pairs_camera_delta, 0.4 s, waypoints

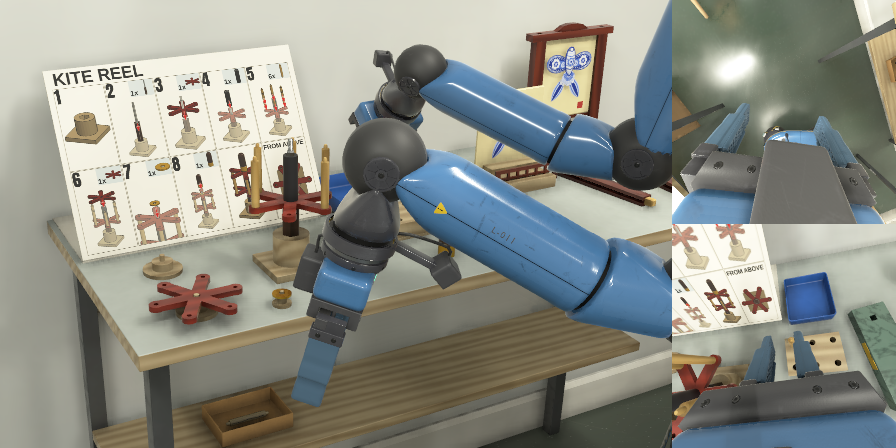R 43 -113 1603, -34 45 82, 87 -19 46, 28. L -16 136 999, -27 86 43, 17 -39 90, 94. Base. Camera 675, 1 -92 -40

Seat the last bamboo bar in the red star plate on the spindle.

R: position x=+6 y=+12 z=+13 rotation rx=+0.1 ry=+0.2 rz=+0.0 | L: position x=+0 y=+0 z=+0 | base forward=+0 left=+0 turn_left=+0.0
